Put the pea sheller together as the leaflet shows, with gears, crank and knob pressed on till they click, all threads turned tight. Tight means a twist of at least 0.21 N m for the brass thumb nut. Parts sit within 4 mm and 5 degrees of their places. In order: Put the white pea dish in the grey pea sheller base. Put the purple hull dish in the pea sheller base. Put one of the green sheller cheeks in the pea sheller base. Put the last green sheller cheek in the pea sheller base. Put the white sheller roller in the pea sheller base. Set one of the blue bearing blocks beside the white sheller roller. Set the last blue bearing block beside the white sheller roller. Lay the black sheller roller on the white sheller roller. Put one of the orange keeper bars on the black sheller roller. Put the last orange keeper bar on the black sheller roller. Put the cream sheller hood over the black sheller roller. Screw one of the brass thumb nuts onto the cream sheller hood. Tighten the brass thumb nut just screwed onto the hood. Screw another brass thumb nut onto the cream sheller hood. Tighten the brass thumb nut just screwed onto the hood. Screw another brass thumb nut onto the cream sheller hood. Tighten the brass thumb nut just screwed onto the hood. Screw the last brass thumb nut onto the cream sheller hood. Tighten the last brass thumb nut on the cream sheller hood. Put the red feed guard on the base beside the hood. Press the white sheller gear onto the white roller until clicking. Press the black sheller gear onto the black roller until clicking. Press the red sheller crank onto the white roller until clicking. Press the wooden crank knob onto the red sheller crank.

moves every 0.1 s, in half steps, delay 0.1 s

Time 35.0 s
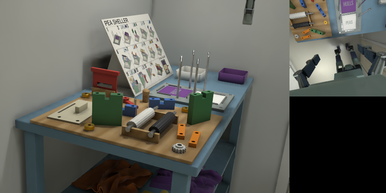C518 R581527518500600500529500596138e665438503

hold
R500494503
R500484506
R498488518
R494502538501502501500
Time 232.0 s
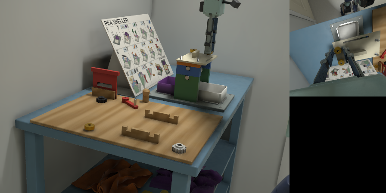C518 R565557575500600500469500405036e582452497

R500500500499398499500
R500500500499398501500
R500500500499398501500
R500500500500396500500
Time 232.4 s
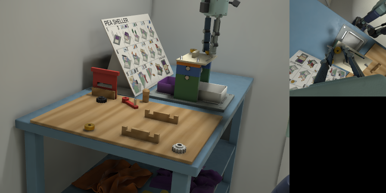C518 R565557575500600500554500416036e588450500

R500500500500398500500
R501500499499398501500
R500500500497394500500
R500500500500394500500
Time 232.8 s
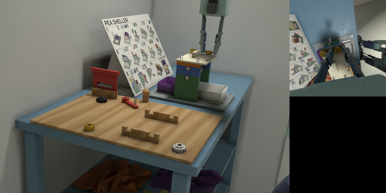C518 R565557575499600500595501468036e591450501

R499502499500396500500
R500500500500398500500
R500500500500400500500
R500500500500396500500
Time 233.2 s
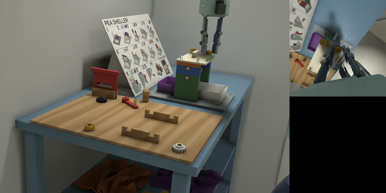C518 R565557575500600500584500554036e596449503

R500500500500396500500
R500500500500398500500
R500500500500396500500
R500500500500396500500
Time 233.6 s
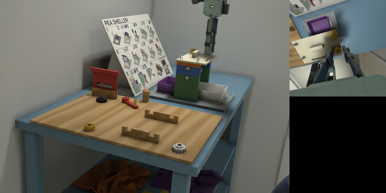C518 R565557575499600500531500595036e599449504

R500500500500396500500
R500502500499396499500
R500502500499396499500
R501500501500398500500
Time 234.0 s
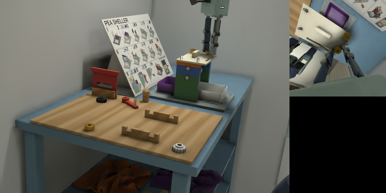C518 R565557575500600500454500589036e602449506

R500498500499396501500
R500500500499396501500
R500500500500398500500
R500500500501414501500
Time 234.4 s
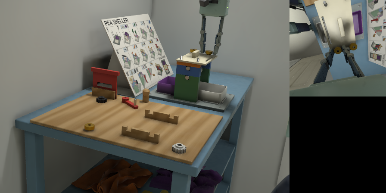C518 R565557575500600500405500531036e606450509

R500500500500436500464
R500500500500474500500
R500500500500514500500
R500500500500556500500
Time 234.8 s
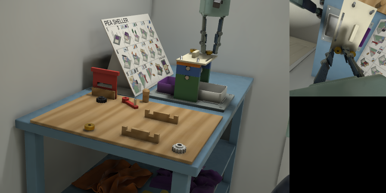C518 R565557576500600500401500485030e608450510

R501500499500588500500
R501500499500602500500
R501500499500604500500
R500500500500606500500
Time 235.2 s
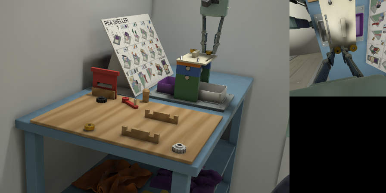C518 R565557576499600500413499549026e605449508

R500500500500604500500
R500500500500602500500
R500500500499606499500
R500500500499606499500
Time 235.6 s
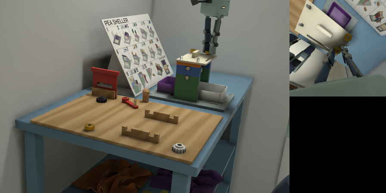C518 R565557576499600500474500596025e601449506

R500500500500604500500
R500500500500604500500
R500500500500604500500
R500500500500604500500
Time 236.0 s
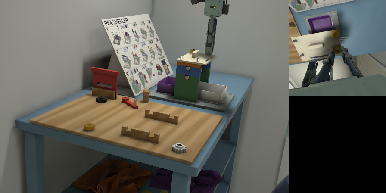C518 R565557575499600500550500587025e597449504

R500500500500604500500
R500500500500604500500
R500498500500602500500
R500498500500604500500
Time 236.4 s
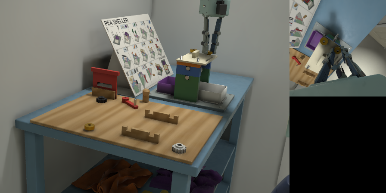C518 R565558575499600500593501536025e594449503

R500498500500604500500
R500498500500606500500
R500498500500602500500
R500498500501602499500
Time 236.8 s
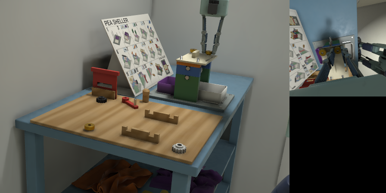C518 R565558575499600500591501458025e590450501

R500498500501606499500
R501498499500602500500
R501498499500604500500
R501498499501604499500
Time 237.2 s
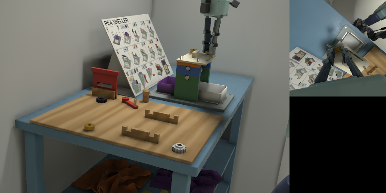C518 R565558575499600500535500406025e585451499

R501498499501606499500
R501498499501604499500
R501496499501604499500
R501496499501604499500e481506490
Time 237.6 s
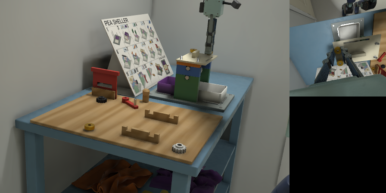C518 R565558576499600499449499414025e578454496

R501496499501600499500
R501496499501584499500
R501496499501564499500
R501496499501536499500
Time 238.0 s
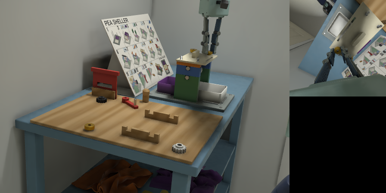C518 R565558576499600499406499465025e574455495

hold
hold
R501496499500490500511
R501496499500474500500
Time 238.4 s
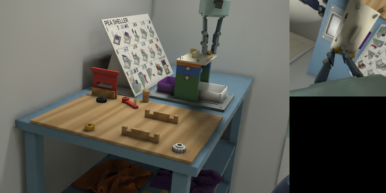C518 R565558576499600500403499474025e574455495

R499498499500440500500
R500502500501408499500
R500502500500394500500
R500500500499394499500
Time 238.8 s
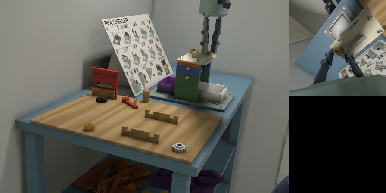C518 R565558575499600500429500430036e579453496

R500500500499392499500
R500500500500394500500
R500500500499392501500
R500500500499392501500
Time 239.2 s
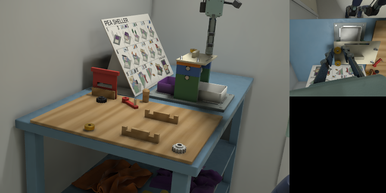C518 R565558575500600500493500400036e583452498

R500500500500392500500
R500500500500392500500
R500500500500394500500
R501500501500392500500
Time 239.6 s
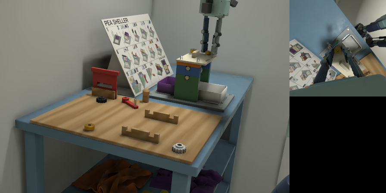C518 R565558575499600500568500426036e588450500

R501502499499392499500
R500502500499392499500
R500500500499390501500
R500500500499392501500
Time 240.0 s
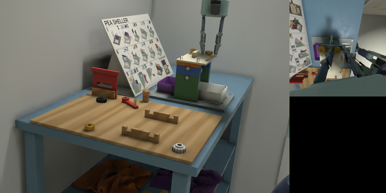C518 R565558575500600500600500499036e592450502

R500500500500390500500
R499500501500392500500
R500500500500390500500
R500500500500392500500
